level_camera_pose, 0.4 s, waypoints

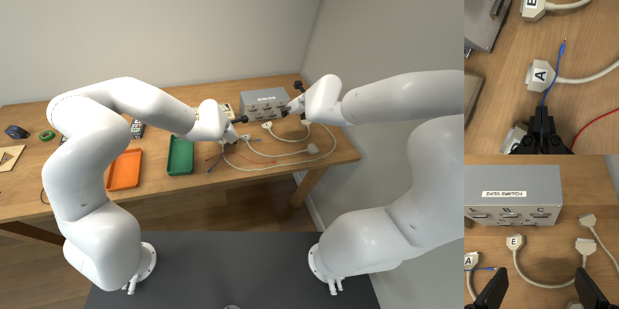R 277 567 654, -10 85 52, 98 0 19, 89. L 7 676 593, 34 90 26, 47 8 -88, 2. Camera 718, 0 80 59, 100 0 0
R569642414490585552598500519089 L502669398534590526547508412002

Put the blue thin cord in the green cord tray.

L500632397528591531558510419000
